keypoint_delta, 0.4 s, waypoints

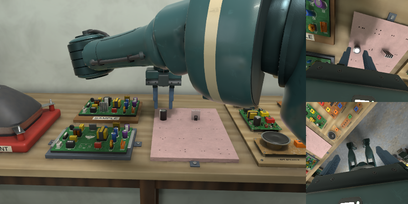R 474 0 446, 0 100 0, 83 0 -56, 110. L 33 319 797, 0 100 0, 100 0 -5, 37. Base. Camera 372, 0 36 93, 100 0 0

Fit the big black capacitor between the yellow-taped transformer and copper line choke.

R500500500 L500531500500499500500499500 B500500500
